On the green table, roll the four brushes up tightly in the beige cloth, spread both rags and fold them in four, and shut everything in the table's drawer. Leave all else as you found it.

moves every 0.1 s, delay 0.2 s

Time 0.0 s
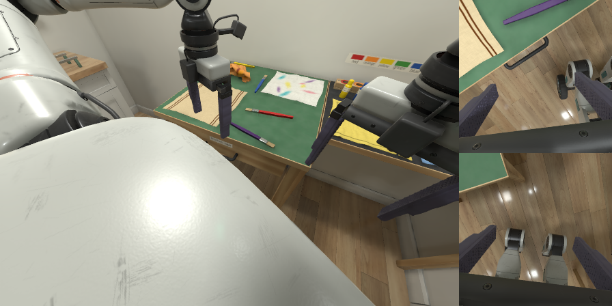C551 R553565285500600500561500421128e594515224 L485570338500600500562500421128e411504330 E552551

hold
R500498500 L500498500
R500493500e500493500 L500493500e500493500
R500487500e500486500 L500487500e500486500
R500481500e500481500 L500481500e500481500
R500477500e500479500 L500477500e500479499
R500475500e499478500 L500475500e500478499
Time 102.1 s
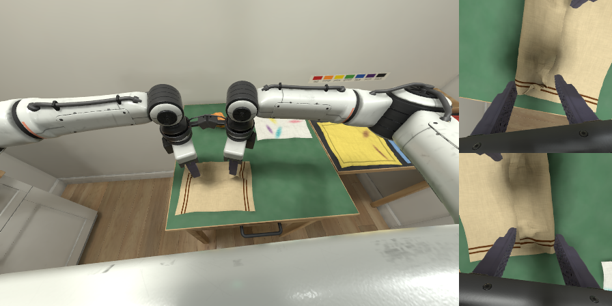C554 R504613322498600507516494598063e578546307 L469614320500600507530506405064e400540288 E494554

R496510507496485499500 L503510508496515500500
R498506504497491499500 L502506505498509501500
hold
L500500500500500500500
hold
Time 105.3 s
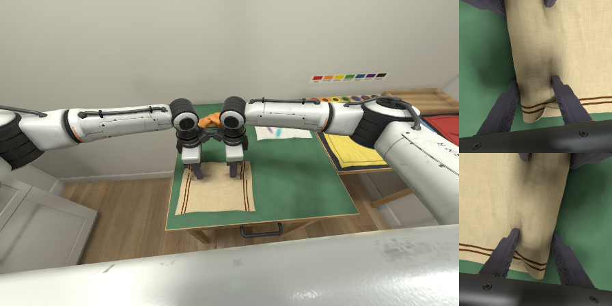C554 R502628324500600500493500600051e574552307 L471628323500600500507500400051e405545290 E494554

hold
R500500500500500500497 L500500500500500500497
hold
R500500500500500500497 L500500500500500500497
hold
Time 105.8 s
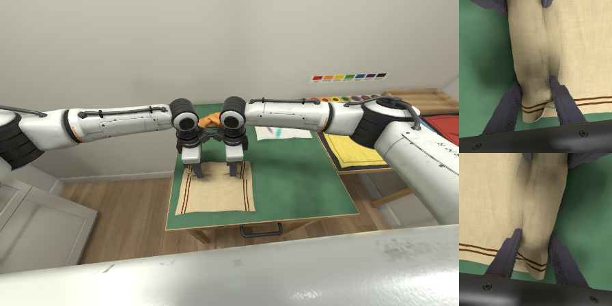C554 R502628324500600500493500600045e574552307 L471628323500600500507500400046e405545290 E494554

R500501500500500500497 L500500500500500500497
hold
R500501499500500500497
hold
hold
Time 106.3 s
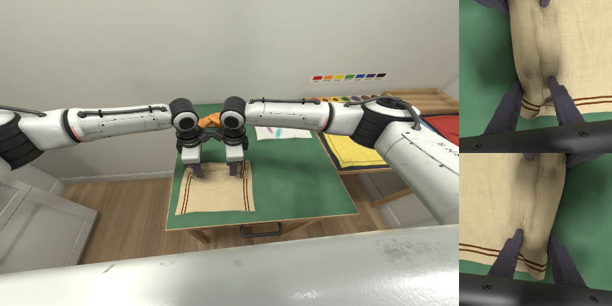C554 R502628325500600500493500600040e574552307 L471627323500600500507500400043e405545290 E494554

hold
hold
R499499500505499501500e503494501 L500499500506500500500
R499497500511499501500 L500497500511500501500
R500495500513500501500 L501495500513500501500
R500494500513501501500 L501495500513500501500
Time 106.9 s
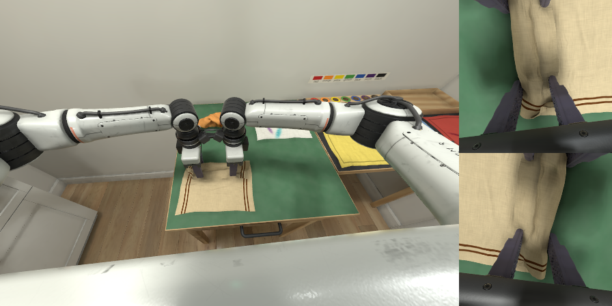C554 R502627324500600503493497600040e575551307 L471627323499600503507503400043e405545290 E494554

R500495500513500501500 L500495500513500500500
R500495501513500501497 L500495500513500500500
R500494501513500501500 L500494500513500501500
R500494500513500501500 L500494500513500501500
R500494500513500501500 L500494500514500501500
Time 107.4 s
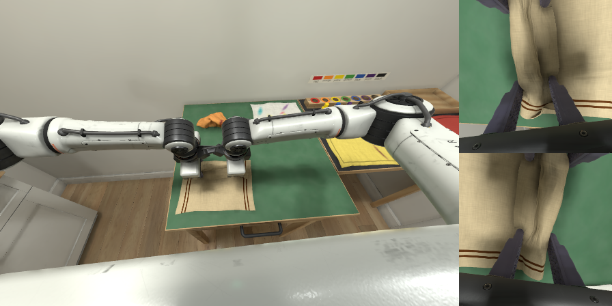C554 R502624324498595531493469595039e578550307 L471624323498595530507530405043e401544288 E494554

R500494500514500501500 L500494500514500501500
R500494500514500501500 L500494500514501501500
R500494500513500501500 L500495500513501501500
R499495500512500501500 L500496500512500501500e505504502
R499496500512500501500 L500496500512500501500
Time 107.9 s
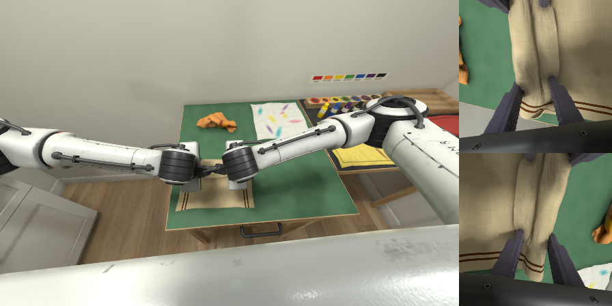C554 R502621324497585552494448585039e576551307 L471621323497585552506552415043e401546288 E494554

R500496501512500501500 L501496500511500501500
R500496501511500501500 L501496500511500501500
R499496501511500501500 L500497501511501501500
R499497500511499501500 L500497501511501501500
R499497500511499501500 L500497500512500501500
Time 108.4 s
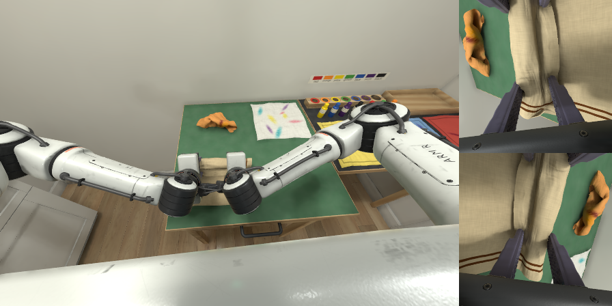C554 R502619325495570572495428569039e571555306 L471619323495570572505572431043e404551289 E494554

R500497501510500501500 L501498500511500501500
R500498501507500500500 L501499500506500501500
R500499500502500500500
R499500500
L500500500500501500500
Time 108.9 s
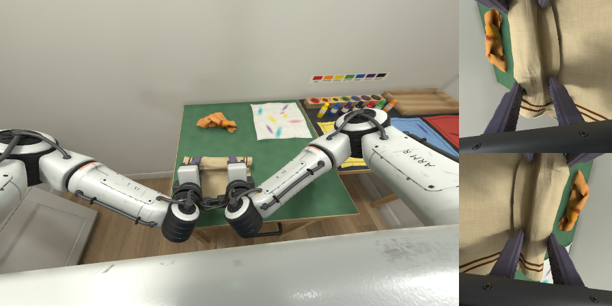C554 R502617325494557582496417556039e568558306 L471617323494557582504582443043e407555289 E494554

hold
hold
R500501499 L501502499
R500503497 L501503498
R500504496e496501500 L501504496
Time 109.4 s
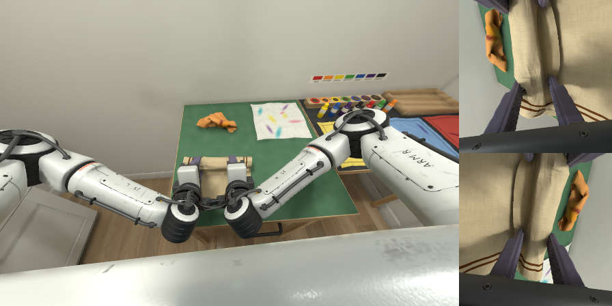C554 R502617325494557582496418557039e568558306 L471617323494557582504582443043e407555289 E494554

R500503496 L501503495
R500502495 L501503495
R500503494 L501504494e504501501
R500503494 L500504494
R500503495 L501503494
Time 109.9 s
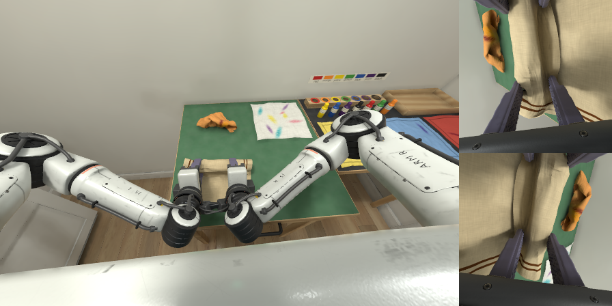C554 R502619323494557582496418557039e567559306 L472619321494557582504582443043e408557288 E494554

R500502496
hold
L500500500
hold
R500500500500500500511
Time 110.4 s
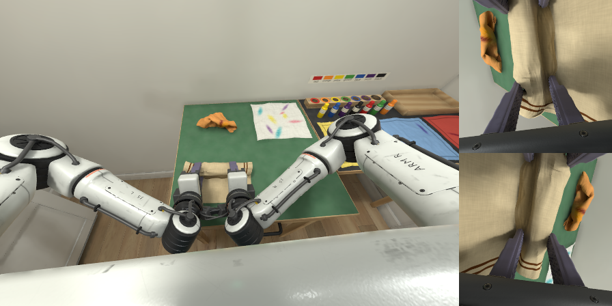C554 R502621320494557582496418557039e566561305 L472621319494557582504582443043e409558289 E494554

hold
hold
L500500500500500500497
hold
hold
hold
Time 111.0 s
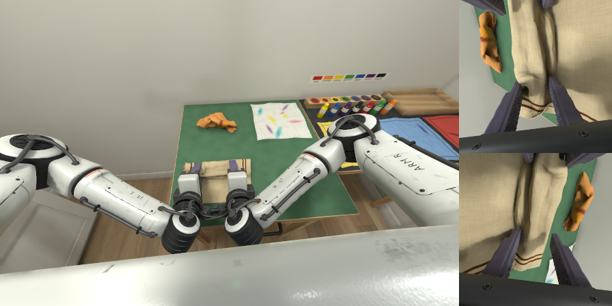C554 R502620320494557582496418557050e566561305 L472621319495557582504582443042e409558289 E494554

hold
hold
hold
R500497497496500500511
R500495494492500500500
R500495494491500499500
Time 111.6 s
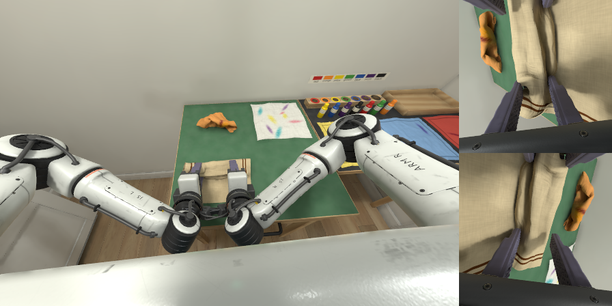C554 R502620320494559580496419559050e567560305 L472621319495557582504582443042e409558289 E494554

R500496495490500499500
R501497498488500499500
R501499500485500499500
R500499501484500499500
R499499501484500499500
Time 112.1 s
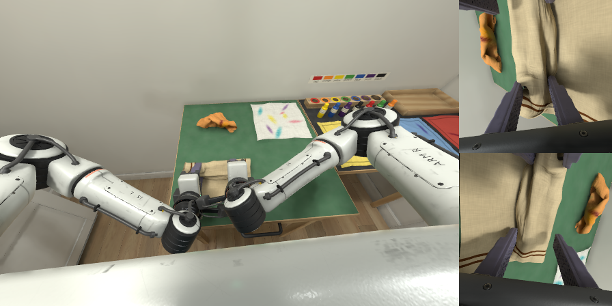C554 R503618318496576565494435575061e572556306 L472621319495557582504582443042e409558289 E494554

R500499501484500499500
R500500501484500499500
R500500501484500499500
R500499501484500499500e504492501
R500499501485500499500
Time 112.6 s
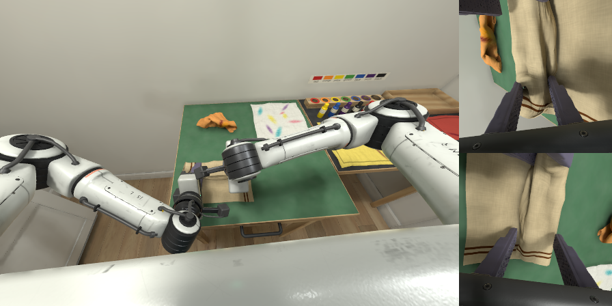C554 R502618318497592539493461592061e578552306 L472621319495557582504582443042e409558289 E494554

R500500501485500499500
R500501501483500499500
R500501500482500498500
R500501500483500498500
R500502500483500499500
